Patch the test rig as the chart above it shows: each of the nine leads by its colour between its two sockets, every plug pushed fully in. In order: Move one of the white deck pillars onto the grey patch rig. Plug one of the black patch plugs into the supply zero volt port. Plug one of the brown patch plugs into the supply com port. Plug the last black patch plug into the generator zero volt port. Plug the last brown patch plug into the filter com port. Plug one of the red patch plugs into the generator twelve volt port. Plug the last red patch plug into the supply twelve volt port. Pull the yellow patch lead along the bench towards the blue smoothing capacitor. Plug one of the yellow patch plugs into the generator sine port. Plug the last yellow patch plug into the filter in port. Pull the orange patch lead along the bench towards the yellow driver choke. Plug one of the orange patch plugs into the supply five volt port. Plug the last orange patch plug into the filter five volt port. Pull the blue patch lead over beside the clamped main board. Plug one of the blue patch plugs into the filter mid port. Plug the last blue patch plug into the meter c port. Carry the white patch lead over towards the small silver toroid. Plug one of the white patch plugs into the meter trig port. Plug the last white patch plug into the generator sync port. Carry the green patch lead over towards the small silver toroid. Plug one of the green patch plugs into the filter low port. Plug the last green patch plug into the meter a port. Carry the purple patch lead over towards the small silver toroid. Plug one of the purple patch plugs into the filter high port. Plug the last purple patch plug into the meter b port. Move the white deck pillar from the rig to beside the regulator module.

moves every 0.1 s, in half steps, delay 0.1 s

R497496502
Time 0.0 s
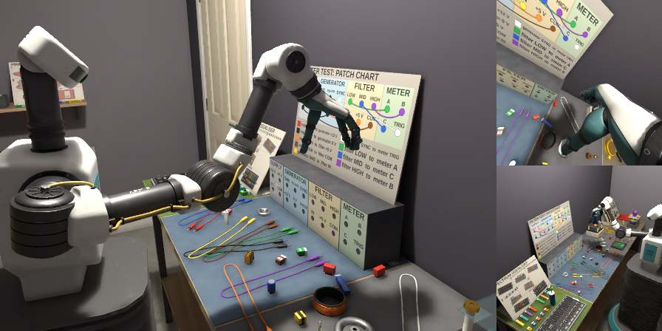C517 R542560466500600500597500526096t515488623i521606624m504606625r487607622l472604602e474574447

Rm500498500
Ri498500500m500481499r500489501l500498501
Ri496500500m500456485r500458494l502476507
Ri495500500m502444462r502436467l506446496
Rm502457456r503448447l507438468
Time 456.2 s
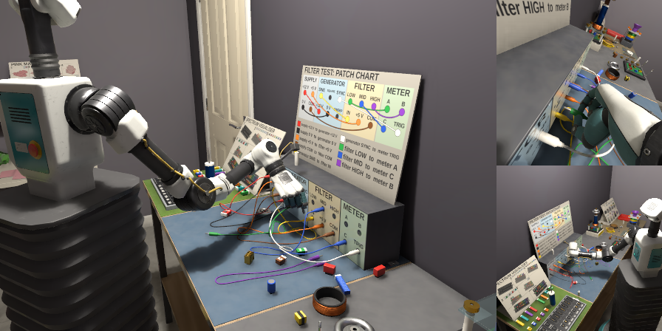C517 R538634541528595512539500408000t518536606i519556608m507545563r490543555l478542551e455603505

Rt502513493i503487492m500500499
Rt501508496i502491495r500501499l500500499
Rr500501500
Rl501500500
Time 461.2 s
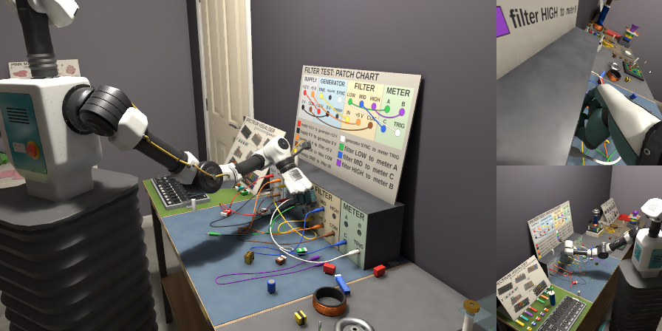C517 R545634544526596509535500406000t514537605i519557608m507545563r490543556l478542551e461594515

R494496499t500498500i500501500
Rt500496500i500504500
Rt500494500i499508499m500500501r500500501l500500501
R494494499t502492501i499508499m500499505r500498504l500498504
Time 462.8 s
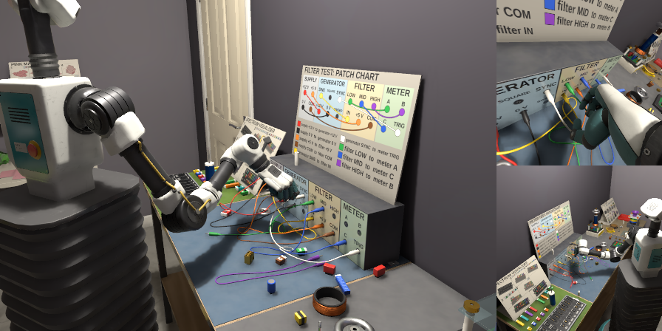C517 R523627544512596525587502450010t517529606i518565608m507543574r490541566l479539559e449610485

R444496502504438495500
R445500503504438495500
R446506505503436498500
R448512506501436502500
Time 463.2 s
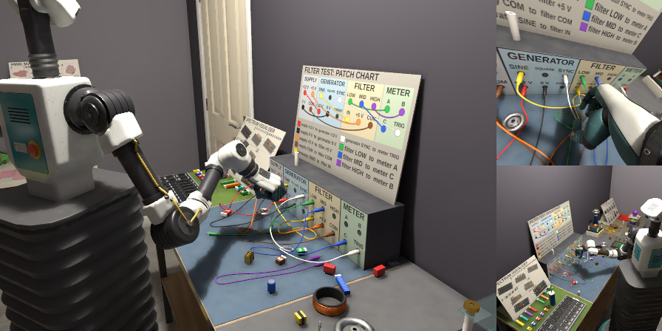C517 R511627544504595530600499491010t517529606i518565608m507543574r490541566l479539559e447610467

R448520506501436504500
R445526506499438506500
R442528503498438507500
R443530500495438506500
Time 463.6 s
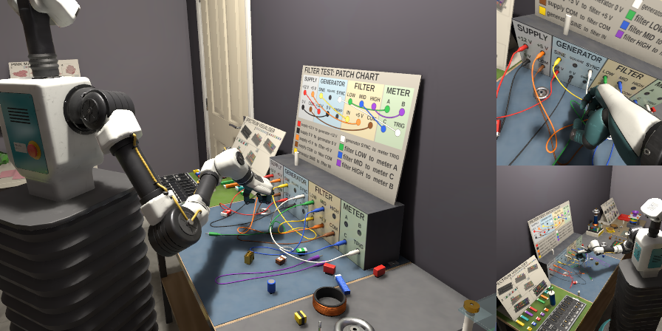C517 R500631545489595528594500534010t517529606i518565608m507543574r490541566l479539559e451602450

R440530497496438505500
R441532494496438505500
R440530492498438504500
R440528490501438502500
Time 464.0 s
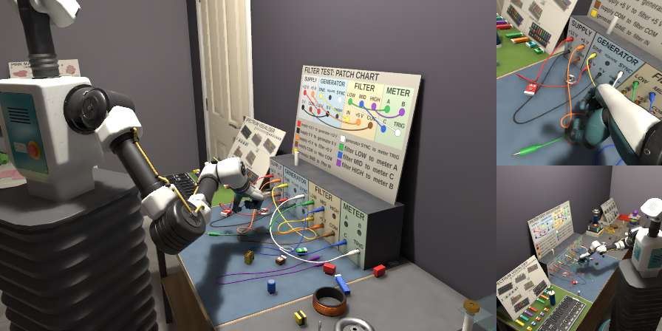C517 R488637544476595518571505570010t517529606i518565608m507543574r490541566l479539559e455595442

R443530490506440501500
R447532489507444500500
R458534494507456500500
R472534496506470498500
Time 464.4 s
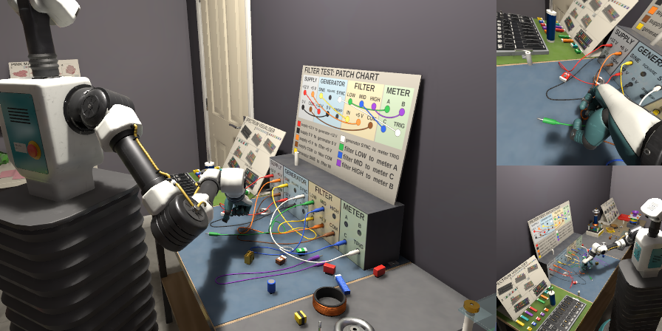C517 R476643541470595509537503593010t517529606i518565608m507543574r490541566l479539559e456591438

R486522501
hold
R500500503500500500500
hold
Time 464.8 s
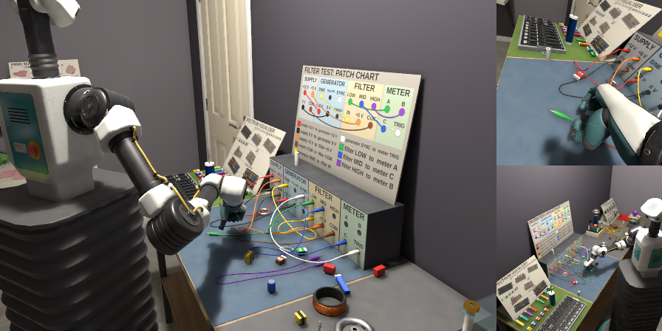C517 R472648540470595508524500597010t517529606i518565608m507543574r490541566l479539559e453593438

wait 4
R500498503
hold
hold
hold
R489508506
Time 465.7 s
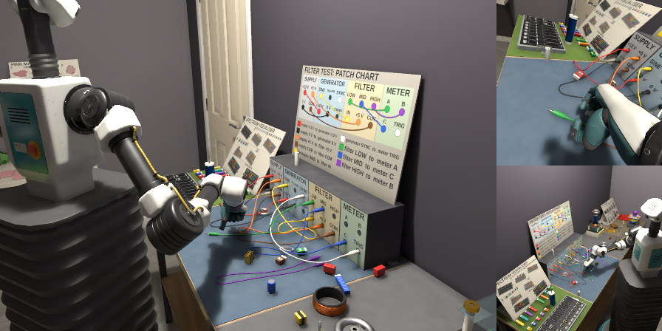C517 R473648540470595508524500597010t517529606i518565608m507543574r490541566l479539559e454593439

R477518509498498501500
R464530512
R458534514500498500500
R464536512
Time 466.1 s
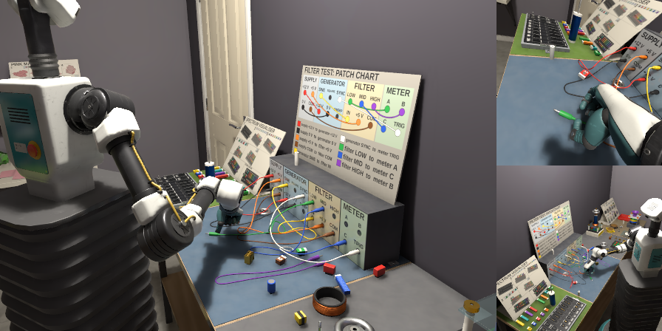C517 R468653542469595507523500597010t517529606i518565608m507543574r490541566l479539559e447599441

R479532508
R491526504
R497520502
R498512501
